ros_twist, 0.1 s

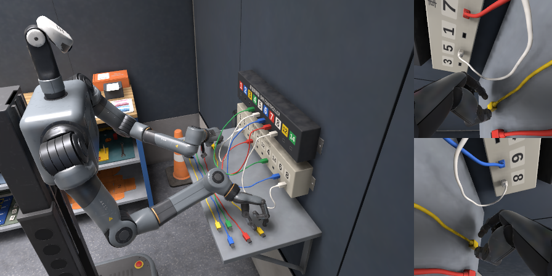R 620 -317 33, 8 -62 -78, 98 -11 19, 11, tips 17 28 123, 25 65 124, 6 44 75, -13 41 67. L 617 216 34, 6 61 -79, -97 -14 -19, 10, tips 17 -28 124, 25 -65 125, 6 -44 75, -13 -40 67. Base. Camera 275 -961 870, 21 81 -55, 96 -28 -4

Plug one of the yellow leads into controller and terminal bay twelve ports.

right_twist: {linear: {x: 0.001, y: -0.002, z: -0.039}, angular: {x: 0.00, y: 0.00, z: 0.00}}
right_gripper: {position: 0.010}
right_thumb: {thumb_x: 0.000, thumb_y: 0.000, thumb_z: 0.000}
right_index: {index_x: 0.000, index_y: 0.000, index_z: 0.000}
right_middle: {middle_x: 0.000, middle_y: 0.000, middle_z: 0.000}
right_ring: {ring_x: 0.000, ring_y: 0.000, ring_z: 0.000}
left_twist: {linear: {x: 0.007, y: -0.006, z: -0.023}, angular: {x: 0.00, y: 0.00, z: 0.00}}
left_gripper: {position: 0.011}
left_thumb: {thumb_x: 0.000, thumb_y: 0.000, thumb_z: 0.000}
left_index: {index_x: 0.000, index_y: 0.000, index_z: 0.000}
left_middle: {middle_x: 0.000, middle_y: 0.000, middle_z: 0.000}
left_ring: {ring_x: 0.000, ring_y: 0.000, ring_z: 0.000}
cmd_vel: {linear: {x: 0.000, y: 0.000}, angular: {z: 0.00}}
